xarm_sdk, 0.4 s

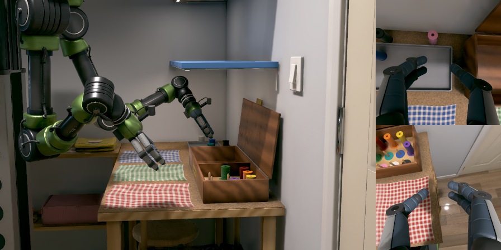R 394 -359 145, 61 -4 -79, -8 -100 -1, 38, tips 0 -29 146, 12 27 146, -12 27 147. L 615 330 102, 53 -4 -85, -5 -100 1, 44, tips 0 31 146, 12 -30 147, -12 -30 147. Base. Camera 383 -1587 410, 7 99 -14, 100 -8 -1
right.set_servo_cartesian([394.2, -358.5, 144.9, -179.5, -37.9, -4.9])
right.set_gripper_position(258)
right.move_thumb(0.0, -28.6, 145.8)
right.move_index(11.5, 26.6, 146.4)
right.move_middle(-11.5, 27.0, 146.9)
left.set_servo_cartesian([614.6, 329.9, 102.4, 179.2, -32.2, -2.7])
left.set_gripper_position(298)
left.move_thumb(0.0, 31.2, 145.9)
left.move_index(11.5, -30.2, 146.9)
left.move_middle(-11.5, -29.9, 146.6)
base.move(0.0, 0.0, 0.0)

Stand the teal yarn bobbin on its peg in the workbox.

right.set_servo_cartesian([394.2, -358.1, 145.0, -179.5, -37.9, -4.9])
right.move_index(11.5, 27.2, 146.3)
right.move_middle(-11.5, 27.5, 146.9)
left.set_servo_cartesian([617.5, 399.3, 90.9, 179.7, -29.7, 0.4])
left.move_index(11.5, -30.3, 146.8)
left.move_middle(-11.5, -30.0, 146.6)
base.move(0.0, 0.1, 0.0)
